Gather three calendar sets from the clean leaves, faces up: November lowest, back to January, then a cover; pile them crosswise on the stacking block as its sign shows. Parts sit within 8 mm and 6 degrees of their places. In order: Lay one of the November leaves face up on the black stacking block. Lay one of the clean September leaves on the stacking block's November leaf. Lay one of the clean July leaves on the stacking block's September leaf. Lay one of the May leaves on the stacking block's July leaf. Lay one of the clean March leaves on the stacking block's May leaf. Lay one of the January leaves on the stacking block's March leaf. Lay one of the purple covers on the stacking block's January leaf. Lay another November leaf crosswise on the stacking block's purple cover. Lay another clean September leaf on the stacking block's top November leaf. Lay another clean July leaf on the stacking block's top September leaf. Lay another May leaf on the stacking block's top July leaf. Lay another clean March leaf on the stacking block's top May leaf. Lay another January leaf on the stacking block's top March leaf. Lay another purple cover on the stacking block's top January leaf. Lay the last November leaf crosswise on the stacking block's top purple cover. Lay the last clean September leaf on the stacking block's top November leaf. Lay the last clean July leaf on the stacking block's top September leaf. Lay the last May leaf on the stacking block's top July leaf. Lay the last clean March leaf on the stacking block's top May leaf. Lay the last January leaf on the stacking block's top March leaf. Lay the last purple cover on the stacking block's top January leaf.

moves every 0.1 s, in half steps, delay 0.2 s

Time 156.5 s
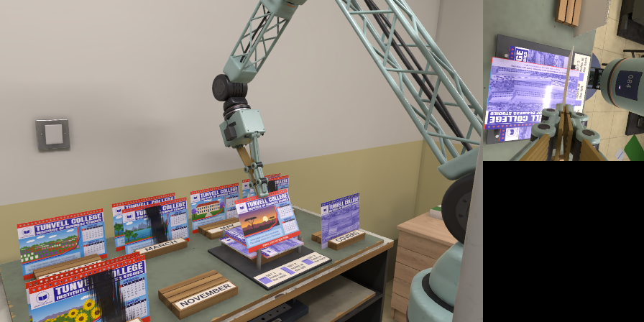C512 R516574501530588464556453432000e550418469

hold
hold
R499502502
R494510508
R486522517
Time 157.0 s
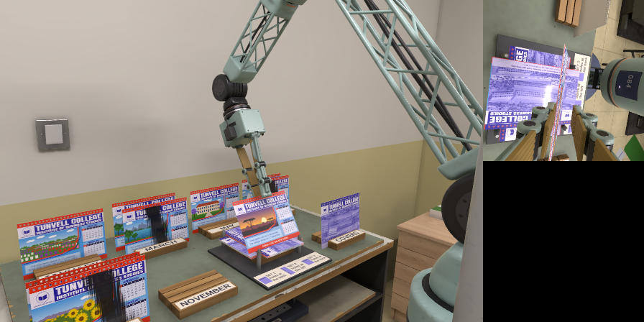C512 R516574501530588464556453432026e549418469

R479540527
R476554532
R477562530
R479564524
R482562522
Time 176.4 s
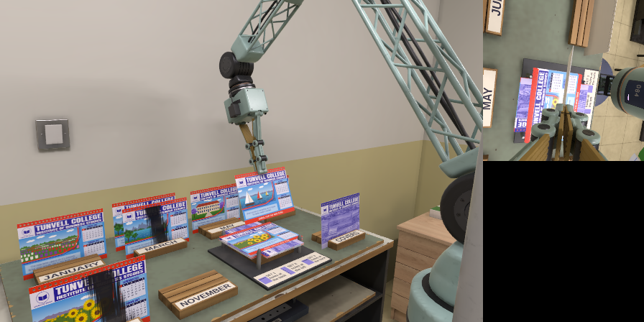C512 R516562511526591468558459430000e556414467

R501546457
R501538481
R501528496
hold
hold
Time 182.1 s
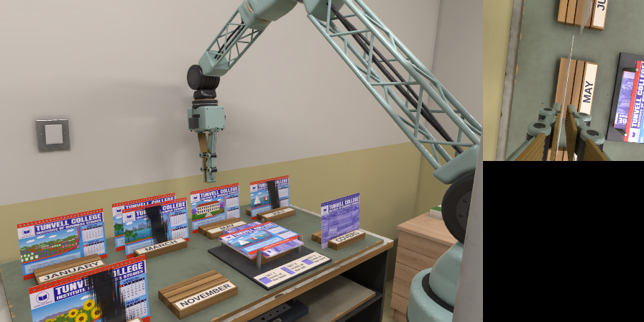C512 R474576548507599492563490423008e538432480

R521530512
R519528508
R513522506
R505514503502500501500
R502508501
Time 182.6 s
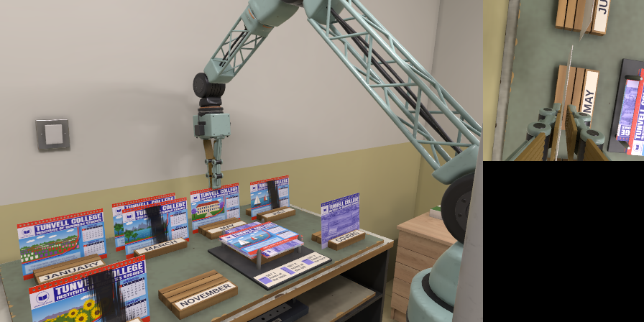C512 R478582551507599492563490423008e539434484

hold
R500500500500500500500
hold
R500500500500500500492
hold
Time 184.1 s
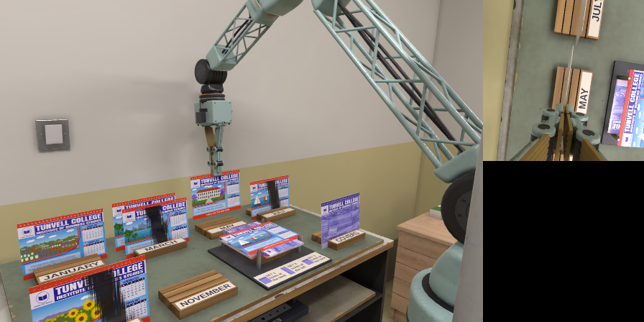C512 R480567548507599491563489423000e544427478

R559486417481500485500
R563496412481500485500
R563504412480500484500
R564506411480500484500
R563508412479500485500
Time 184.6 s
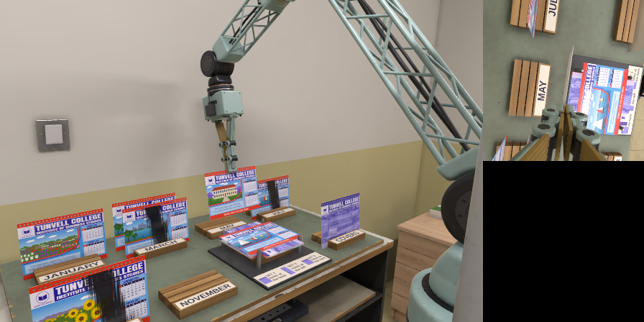C512 R497563526518596478561471426000e549420471

R563510412480500486500
R561516418483500486500
R556524422485500487500
R545530439488500489500
R531534458
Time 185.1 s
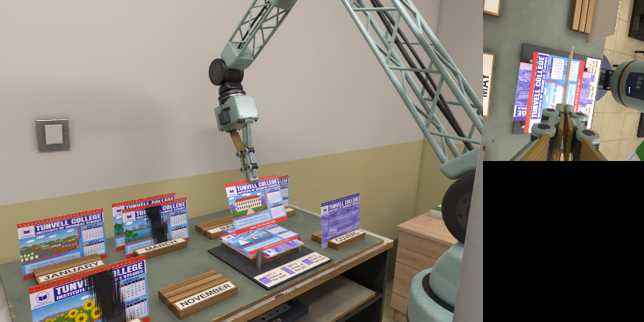C512 R512566506527590467557457430000e552416467

R515532479495500497500
R506528492
R501518498
hold
hold
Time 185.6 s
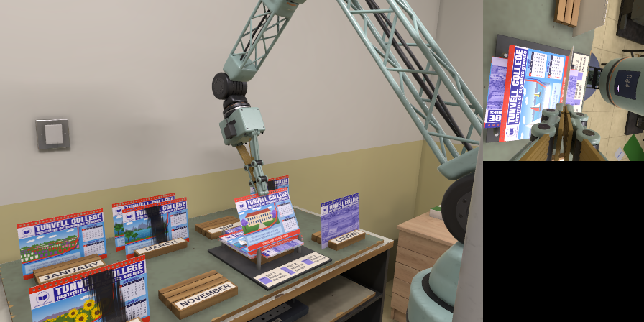C512 R516574501530588464556453432000e549418469

hold
hold
R500500500500500500520
hold
hold
hold
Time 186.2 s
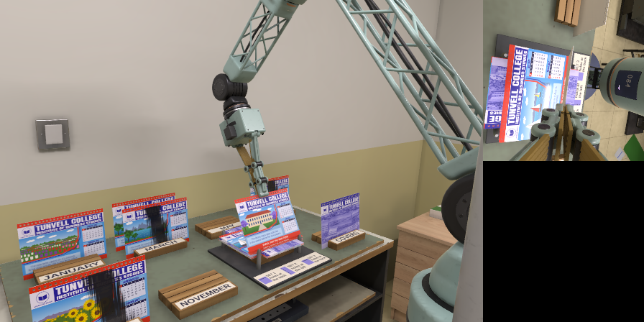C512 R516574501530588464556453432001e550418469

hold
hold
R499502502
R493510507
R486522517
R479540527
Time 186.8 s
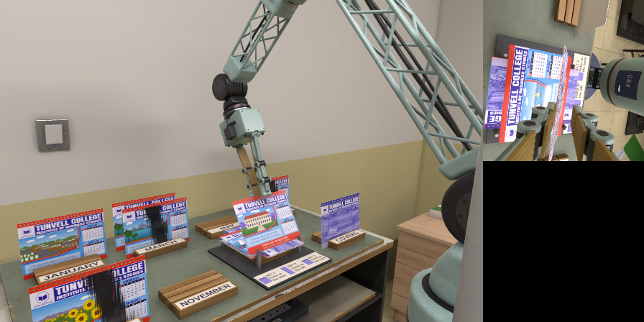C512 R516574501530588464556453432026e549419469

R476552532
R476562532
R479566527
R482564522
R486556517
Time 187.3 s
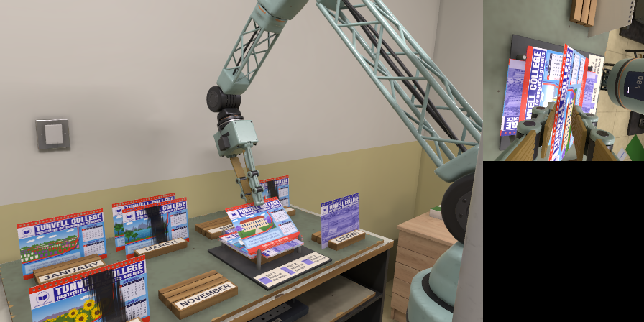C512 R510588509531588463556452432026e540430479

R488544514
R492534509
R493524507
R493518510
R491510513
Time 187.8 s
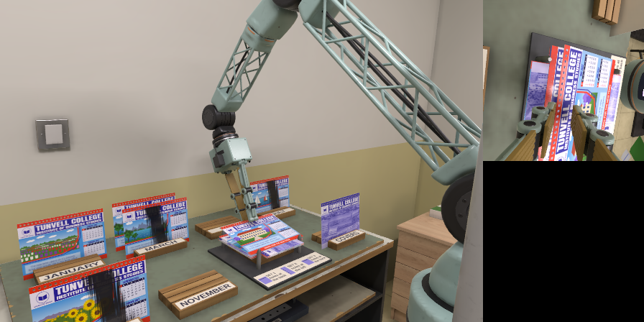C512 R507598512531588463556452432026e535437485

R492502512
R494498505
R498498503
hold
hold
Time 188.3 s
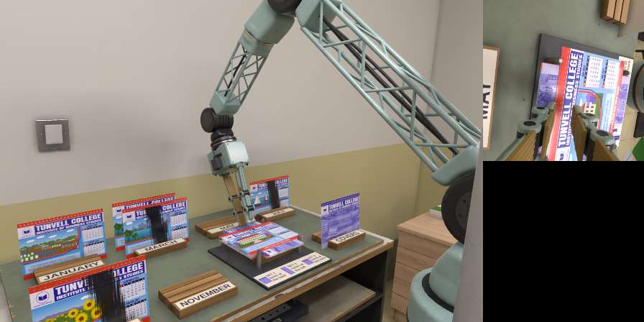C512 R505600514530588464556453432026e534439486

R498484499
R491466499500500500483
R466444493503500502500
R442438489507500505500
R430442486508500506500
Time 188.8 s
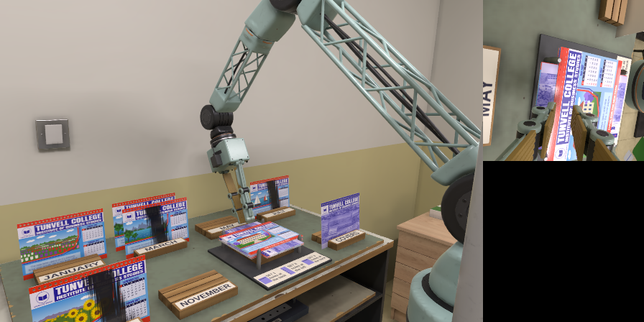C512 R504595514530589464556454432023e535435483

R431454487507500507500
R444470490504502505500
R455478491504500505500
R454480493505500506500
R441474491507500507500
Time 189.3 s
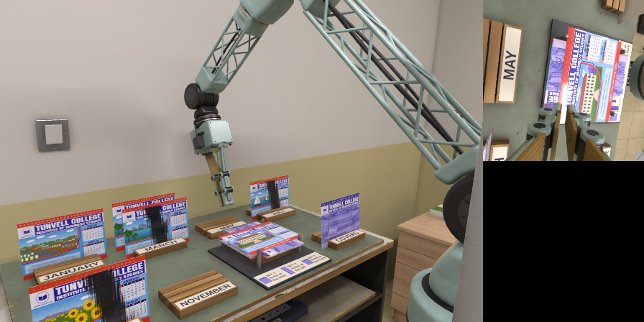C512 R487583511525592470558461429008e533430473

R417468489509502508500
R400468490510502510500
R392470491512500511500
R391474496512500511500
R388482501511500512500
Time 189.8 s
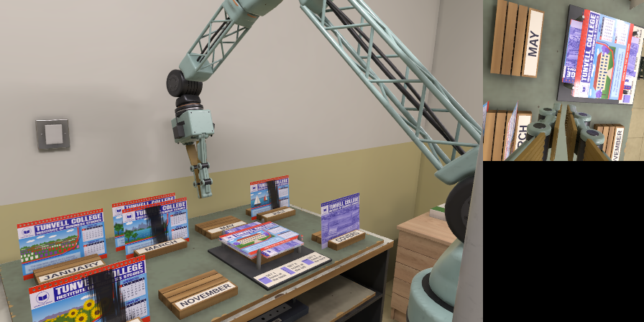C512 R467575508519595478560470426008e528430465

R387490505511500512500
R387498512513500513500
R388508518513500513500
R402516520511500512500
R418518521508500510500
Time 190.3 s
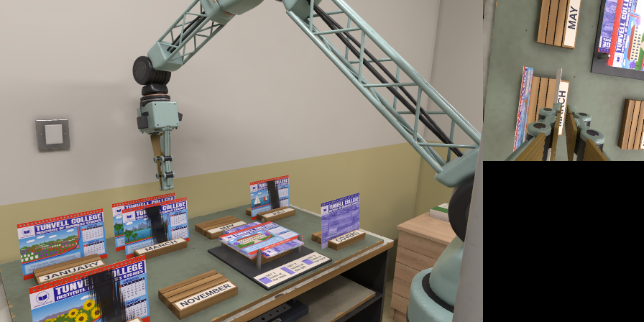C512 R438571508512599487562483424008e516437462

R444516517
R465512512504500505500
R484506506
hold
hold
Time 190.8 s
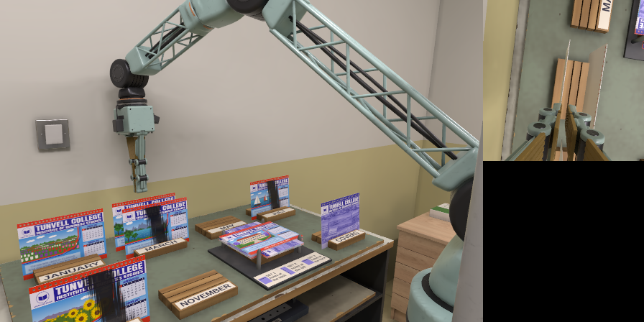C512 R421575512508599492563489423008e508445463

hold
R505508503
R512518508
R515526510
R516530509
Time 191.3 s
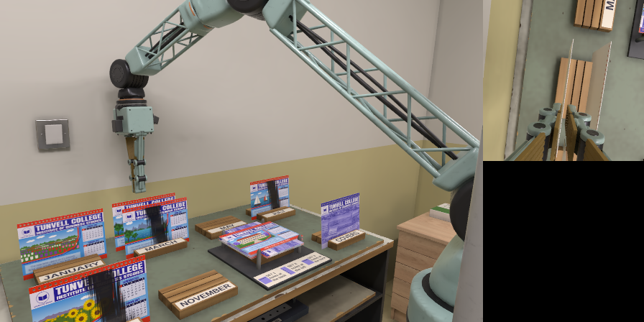C512 R422576513507599493563490423008e509445463

R514528507
R511522505
R505512503
R502506501
hold
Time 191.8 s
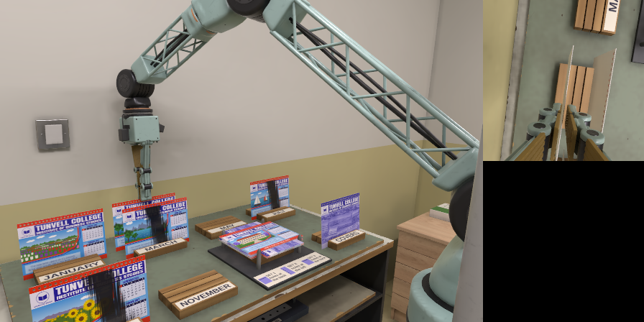C512 R425583515506599492563490423008e509446465

R501500498500500500492
hold
R500500500
hold
R500498500
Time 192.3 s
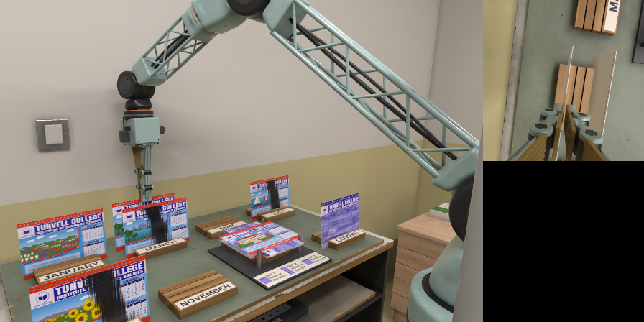C512 R425583515506599492563490423000e509445465

R499484502
R498462503
R497430505
R494406508
R493390510
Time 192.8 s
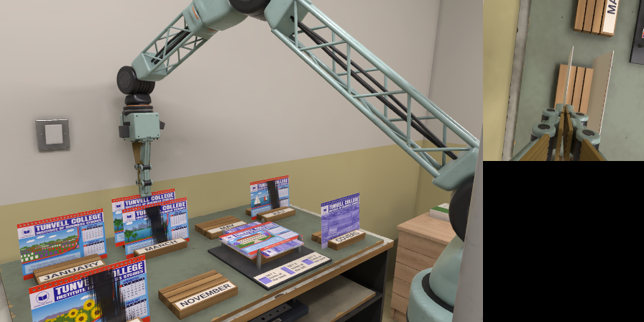C512 R425575515506600492563490423000e511443464

R494390508
R508398503
R527408497
R560430488
R585454478
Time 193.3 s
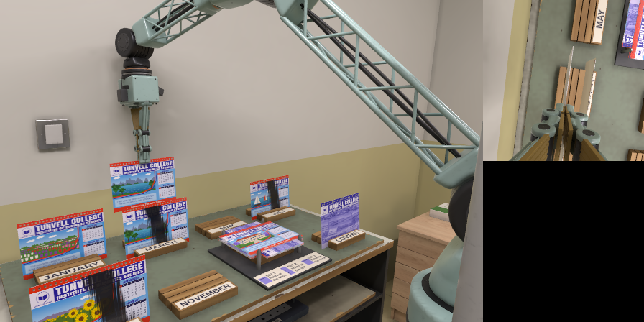C512 R426548516506600493563491423000e518435461

R602478471
R608494467
R609508468
R609514468
R609518473491500492500
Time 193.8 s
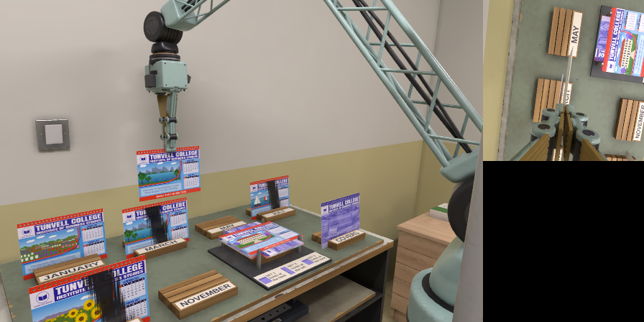C512 R452543510505600493563492423000e539416452

R610520478487500487500
R609524486482500483500
R611526487481500482500
R610528488479500481500
R609530486479500481500
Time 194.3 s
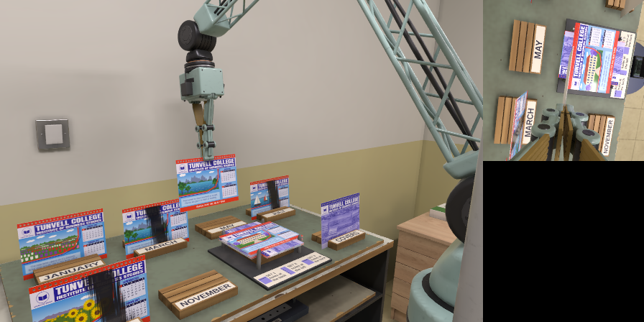C512 R481548504512598484562480424000e551410452

R607536486481500482500
R604544487481498482500
R594556490482498483500
R578568493485500483500
R552570495491500489500
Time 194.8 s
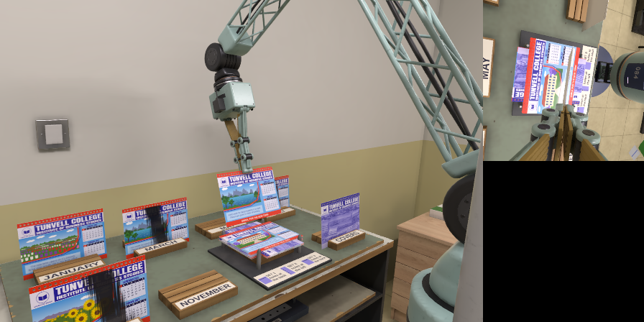C512 R511561501525591466558458430000e555412461

R526562498496498492500
R510546500
R500530500
R500514500
hold
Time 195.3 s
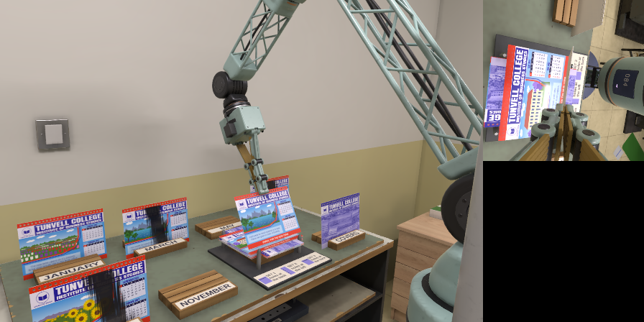C512 R516573501530588463556452432000e550418469

hold
R500500500
hold
R500500500500500500520
hold
hold
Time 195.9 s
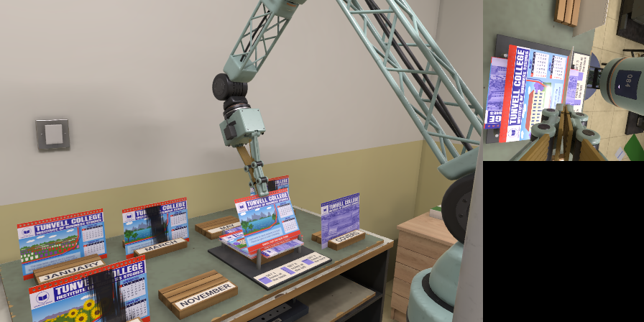C512 R516573501530588464556453432002e550418468

hold
hold
hold
R497506505
R489516512
R482530522
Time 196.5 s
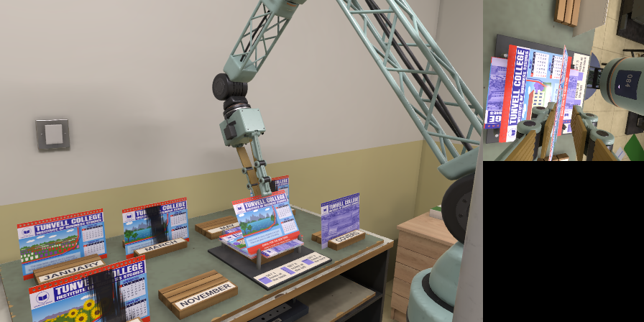C512 R516574501530588464556453432026e550418469

R477546530
R476558532
R476564527
R481564524
R484562520
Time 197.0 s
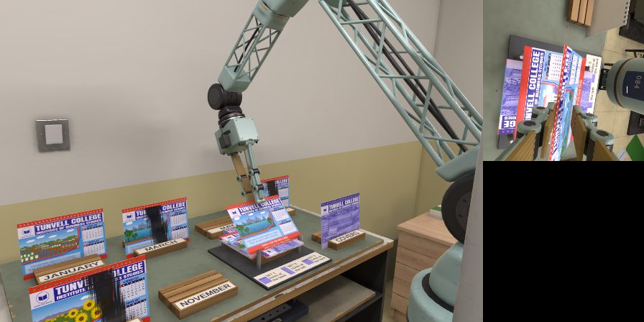C512 R511584507530588463556452432026e541428478

R487552515
R489538512
R493528510
R493520510
R492514509
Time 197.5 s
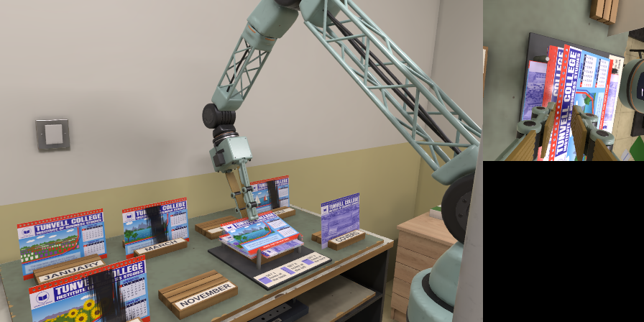C512 R507598512530588463556452432026e535437485

R490506510
R493500510
hold
R499498502
hold
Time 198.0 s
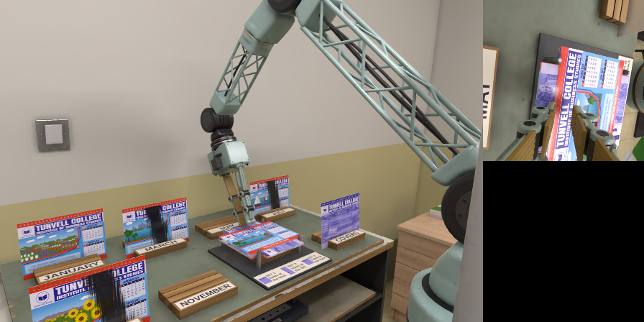C512 R505600514530588464556453432026e534439486

hold
R498484499
R491468496500500500483
R465450488502500501500
R437446479502500501500
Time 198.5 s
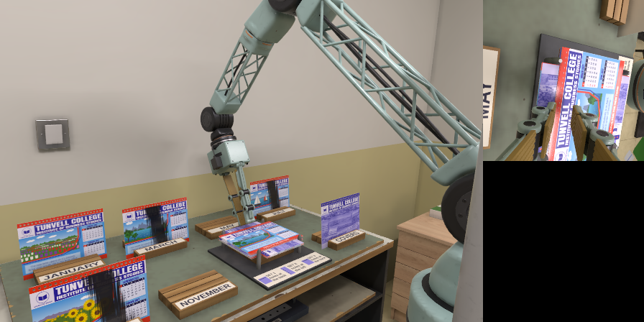C512 R505598514530588464556453432026e535437484

R422452473503500502500
R422462473505500503500
R434476479504500505500
R448484484502500504500
R454488485502502504500
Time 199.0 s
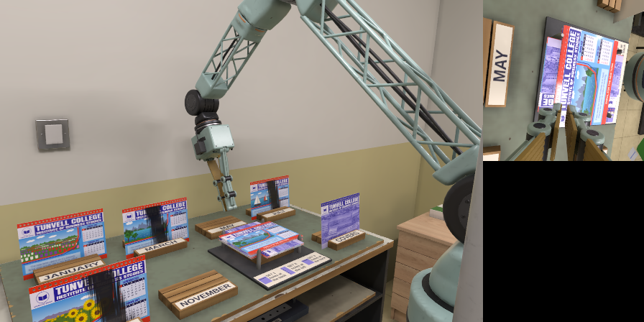C512 R488586508528590468557457430008e531433474

R448486481502502504500
R428480475504500505500
R408478468507500507500
R397476466507500507500
R394478464508500510500
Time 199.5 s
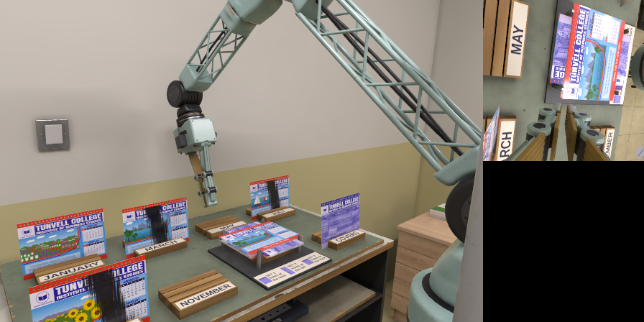C512 R472581503525592471558461429008e525433468

R391482464508500510500
R392484462508502510500
R390486466509502508500
R390488466506500509500
R390490463508500510500
